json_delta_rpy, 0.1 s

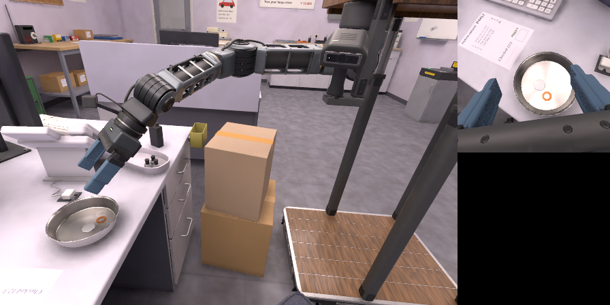R 997 500 157, 55 46 -69, 64 -77 0, 94. Camera 677 890 452, 5 -87 -48, -100 -8 4

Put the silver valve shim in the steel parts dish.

{"done": true}
